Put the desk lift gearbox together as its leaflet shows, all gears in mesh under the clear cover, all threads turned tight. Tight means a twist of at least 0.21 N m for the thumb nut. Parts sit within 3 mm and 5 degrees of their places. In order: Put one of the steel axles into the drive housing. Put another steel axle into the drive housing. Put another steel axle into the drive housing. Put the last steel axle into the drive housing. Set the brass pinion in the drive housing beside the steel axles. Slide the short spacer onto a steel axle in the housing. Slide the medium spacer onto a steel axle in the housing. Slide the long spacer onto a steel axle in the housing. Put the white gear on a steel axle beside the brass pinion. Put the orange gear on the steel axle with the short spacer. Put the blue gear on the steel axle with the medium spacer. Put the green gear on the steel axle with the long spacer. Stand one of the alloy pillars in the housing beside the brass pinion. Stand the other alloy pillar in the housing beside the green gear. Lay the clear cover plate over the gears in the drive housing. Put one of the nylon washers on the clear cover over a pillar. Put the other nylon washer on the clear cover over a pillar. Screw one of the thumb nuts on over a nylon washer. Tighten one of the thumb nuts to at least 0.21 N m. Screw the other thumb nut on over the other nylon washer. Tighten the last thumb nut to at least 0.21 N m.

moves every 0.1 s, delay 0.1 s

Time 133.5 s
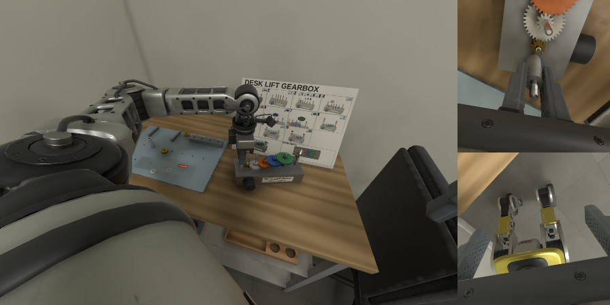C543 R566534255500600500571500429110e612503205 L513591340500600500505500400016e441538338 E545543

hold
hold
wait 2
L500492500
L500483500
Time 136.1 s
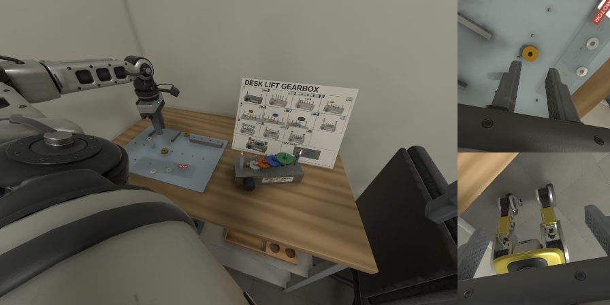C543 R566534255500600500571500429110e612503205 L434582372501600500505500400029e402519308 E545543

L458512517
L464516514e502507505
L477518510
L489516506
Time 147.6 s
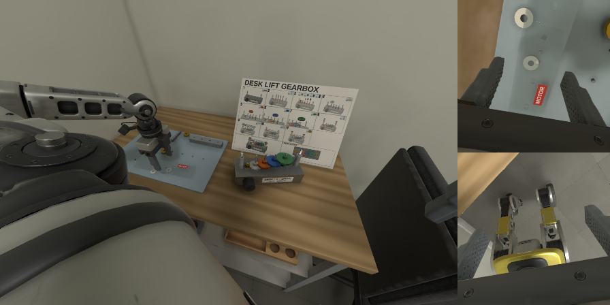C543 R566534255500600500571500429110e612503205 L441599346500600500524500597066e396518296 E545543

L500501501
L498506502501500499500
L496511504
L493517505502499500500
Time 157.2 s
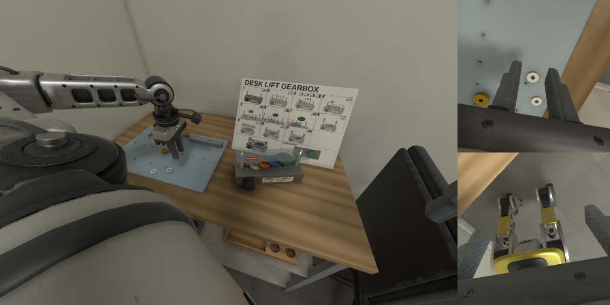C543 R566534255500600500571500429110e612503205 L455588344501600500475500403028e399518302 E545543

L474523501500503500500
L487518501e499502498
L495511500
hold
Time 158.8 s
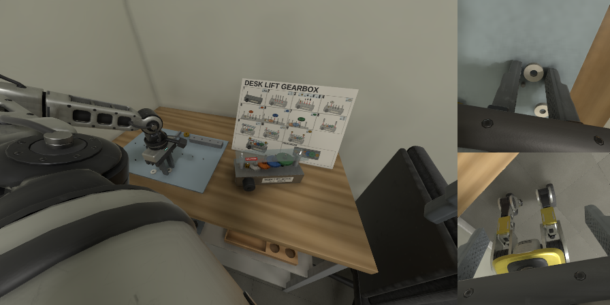C543 R566534255500600500571500429110e612503205 L444610345500600500470500405028e399518302 E545543

hold
L500499500500500500497
L500500500
L500500500500500500497
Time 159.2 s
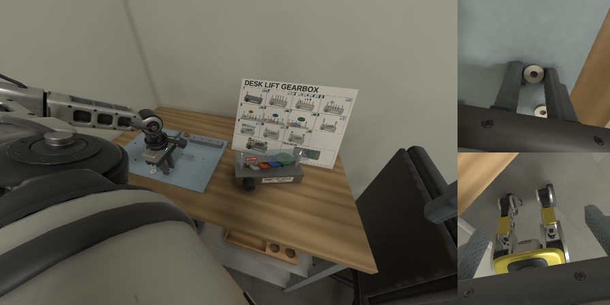C543 R566534255500600500571500429110e612503205 L444610345500600500470500405025e399518302 E545543

hold
L500500500500500500497
hold
L500500500500500500497
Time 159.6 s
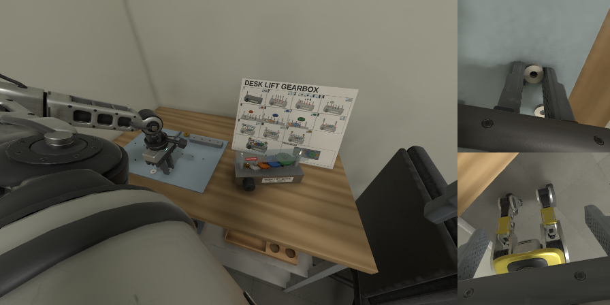C543 R566534255500600500571500429110e612503205 L444610345500600500470500405022e399518302 E545543

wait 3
L500491500
L501482500
L506476500e497500493
L513473499e499503497
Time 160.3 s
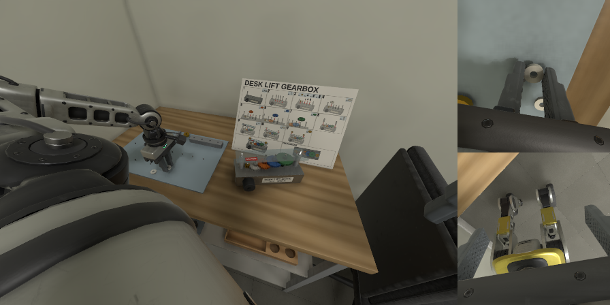C543 R566534255500600500571500429110e612503205 L444605345500600500470500405022e398517300 E545543

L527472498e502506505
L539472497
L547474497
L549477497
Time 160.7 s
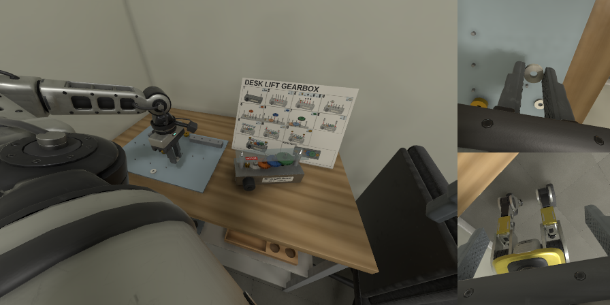C543 R566534255500600500571500429110e612503205 L457592344500600500470500405022e399519302 E545543

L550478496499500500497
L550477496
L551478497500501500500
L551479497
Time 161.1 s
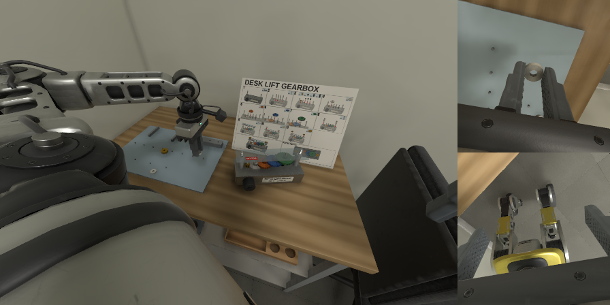C543 R566534255500600500571500429110e612503205 L479582342500600500470500405020e409524317 E545543

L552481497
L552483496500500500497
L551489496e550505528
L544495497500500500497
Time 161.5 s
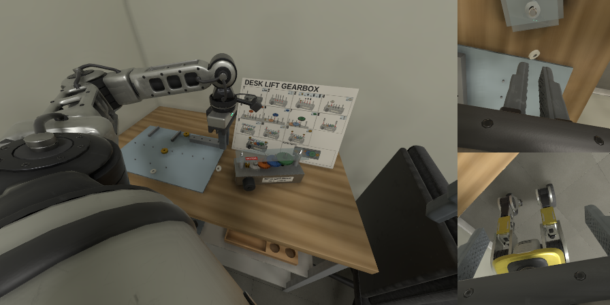C543 R566534255500600500571500429110e612503205 L501574341500600500469500405014e427529332 E545543

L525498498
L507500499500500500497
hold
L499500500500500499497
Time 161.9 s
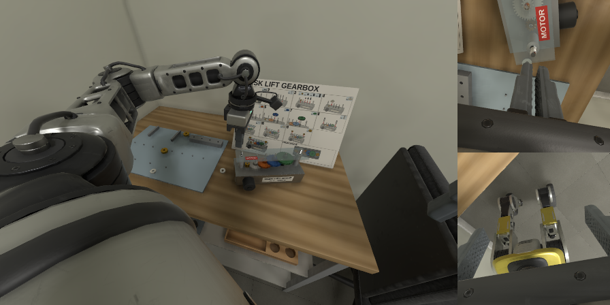C543 R566533255500600500571500429110e612502205 L510573340499600500469499405006e439530338 E545543

hold
hold
L494501502500496500528
L487501505500491500500
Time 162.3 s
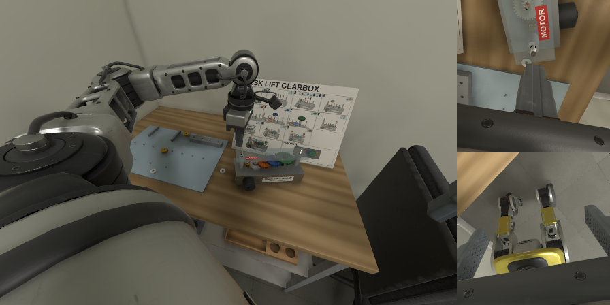C543 R566534255500600500571500429110e612503205 L510573340500600500470500405000e439530338 E545543

L480502507500486500500
L477503508500484500500
L477508508500483500500
L480513507500484500500
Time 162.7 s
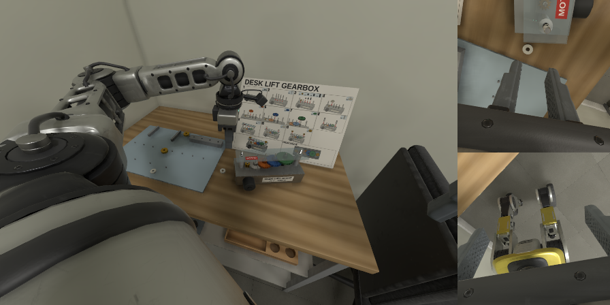C543 R566534255500600500571500429110e612503205 L501575343500600500490500400028e431529334 E545543

L486521505500488500500
L493527503500494500500
L497531501500498501500
L499532501
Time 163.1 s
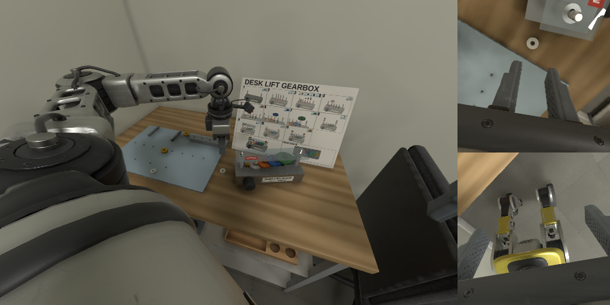C543 R566534255500600500571500429110e612503205 L496584345500600500505500400028e425530331 E545543

L500532500
L500531500
L500526500
L500518500
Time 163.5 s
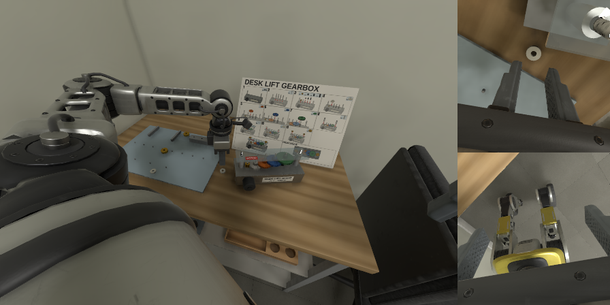C543 R566534255500600500571500429110e612503205 L496598345500600500505500400028e426532331 E545543

L500509500
L500503500
hold
hold
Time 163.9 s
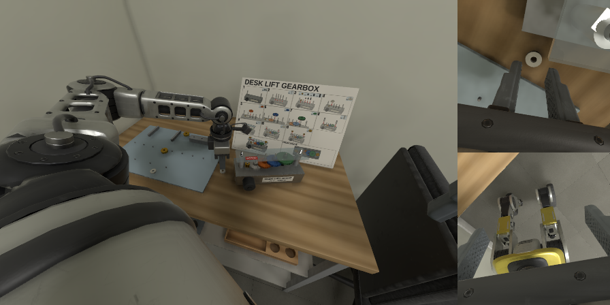C543 R566534255500600500571500429110e612503205 L496602345500600500505500400028e426534332 E545543

L500505500
L500511500
L500517500
L500519500
